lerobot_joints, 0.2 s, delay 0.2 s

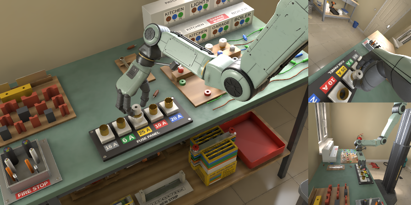R joints -14 17 74 37 -88 -86, 522 239 89, 1 0 -100, -17 99 0, 35, tips 20 29 149, 31 83 150, 8 83 150, -13 49 80. Torso joints 832. Base. Camera -283 536 975, 64 -29 -71, -47 -88 -6
{"j1.pos": -14.2, "j2.pos": 16.9, "j3.pos": 74.4, "j4.pos": 36.8, "j5.pos": -88.1, "j6.pos": -85.9, "grip.pos": 30, "thumb_x.pos": 19.6, "thumb_y.pos": 28.7, "thumb_z.pos": 148.7, "index_x.pos": 30.9, "index_y.pos": 82.8, "index_z.pos": 150.2, "middle_x.pos": 8.1, "middle_y.pos": 83.0, "middle_z.pos": 149.6, "ring_x.pos": -13.4, "ring_y.pos": 48.6, "ring_z.pos": 79.8, "t1.pos": 832.1, "forward.pos": 0.0, "left.pos": 0.0, "turn_left.pos": 0.0}

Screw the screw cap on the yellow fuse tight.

{"j1.pos": -17.6, "j2.pos": 30.9, "j3.pos": 52.3, "j4.pos": 31.6, "j5.pos": -102.5, "j6.pos": -119.6, "grip.pos": 31, "thumb_x.pos": 19.6, "thumb_y.pos": 28.8, "thumb_z.pos": 148.7, "index_x.pos": 30.9, "index_y.pos": 82.5, "index_z.pos": 150.1, "middle_x.pos": 8.1, "middle_y.pos": 83.3, "middle_z.pos": 150.0, "ring_x.pos": -13.4, "ring_y.pos": 48.6, "ring_z.pos": 79.9, "t1.pos": 832.1, "forward.pos": 0.0, "left.pos": 0.0, "turn_left.pos": 0.0}
